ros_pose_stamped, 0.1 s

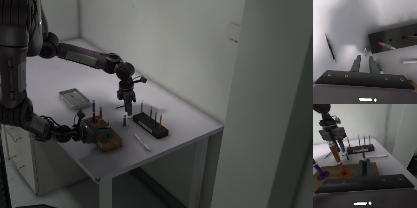R 374 30 75, 92 33 -21, 34 -94 0, 9. L 492 230 45, 10 2 -100, 15 -99 0, 25. Base. Camera 204 -1386 998, 22 85 -48, 97 -22 6
right_pose: {position: {x: 0.3743, y: 0.0300, z: 0.0748}, orientation: {x: -0.766, y: -0.133, z: -0.619, w: 0.109}}
right_gripper: {position: 0.0095}
left_pose: {position: {x: 0.4922, y: 0.2296, z: 0.0448}, orientation: {x: -0.996, y: -0.075, z: -0.049, w: 0.005}}
left_gripper: {position: 0.0246}
base: {forward: 0.0000, left: 0.0000, turn_left: 0.000}

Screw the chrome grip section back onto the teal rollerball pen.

right_pose: {position: {x: 0.3742, y: 0.0306, z: 0.0748}, orientation: {x: -0.766, y: -0.133, z: -0.620, w: 0.111}}
right_gripper: {position: 0.0001}
left_pose: {position: {x: 0.4932, y: 0.2290, z: 0.0289}, orientation: {x: -0.996, y: -0.075, z: -0.049, w: 0.005}}
base: {forward: -0.0001, left: -0.0002, turn_left: 0.000}
